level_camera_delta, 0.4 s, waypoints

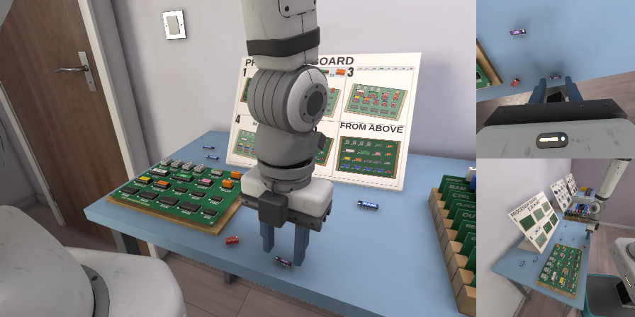R 50 290 282, 0 100 -1, 83 0 -56, 38. Base. Camera 324, -3 44 90, 100 6 0

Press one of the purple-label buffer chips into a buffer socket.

R499517500500503500500
